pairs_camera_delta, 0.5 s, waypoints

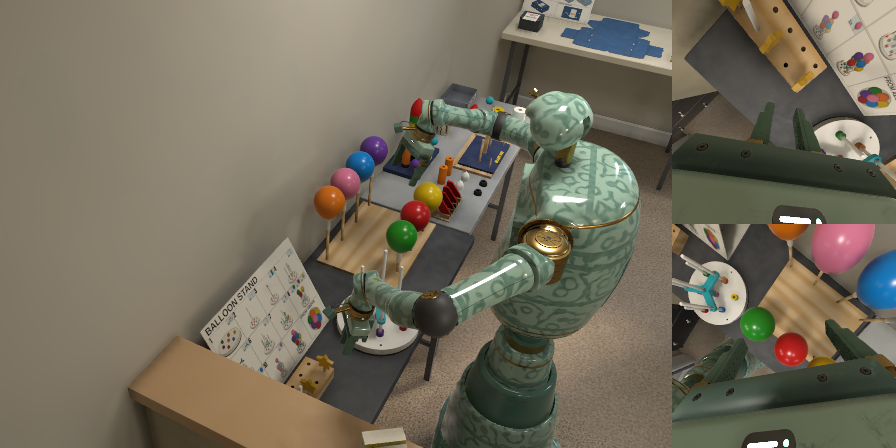R 211 -161 2064, -38 80 46, -39 -59 71, 109. L 25 315 1733, -25 77 58, -16 -62 77, 28. Base. Camera 1497, 4 -78 -62

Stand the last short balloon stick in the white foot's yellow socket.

R: position x=+0 y=+0 z=+0 | L: position x=-108 y=+75 z=-60 rotation rx=+1.2 ry=-8.6 rz=-10.5 | base forward=+0 left=+0 turn_left=+0.0
